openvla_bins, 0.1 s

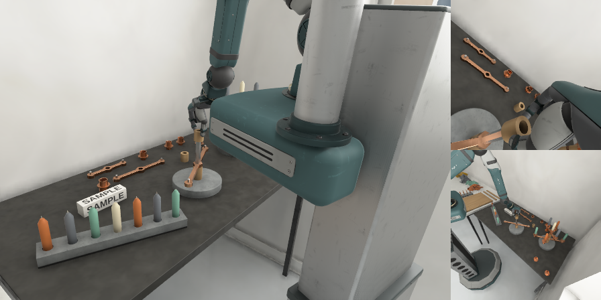R -90 -64 1047, 2 89 46, -61 -35 71, 15, tips 16 26 124, 15 69 125, 7 45 63. Base. Camera 1342, 7 -91 -40

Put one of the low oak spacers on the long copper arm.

128 130 129 127 129 129 1 128 128 128 128 128 128 128 128 128 128 128 128
